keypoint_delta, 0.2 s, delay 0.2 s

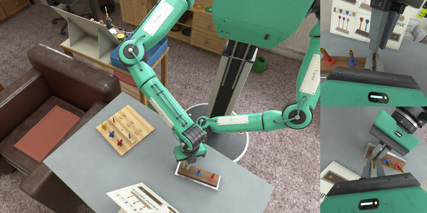R 112 906 386, 0 100 -1, 97 0 24, 16. L 114 953 383, -46 27 -85, -88 1 48, 8. Base. Camera 1012, 0 80 60, 100 0 0

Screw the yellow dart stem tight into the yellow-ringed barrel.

R499500500516500503485500496 L500500500506500496494500502 B500500500
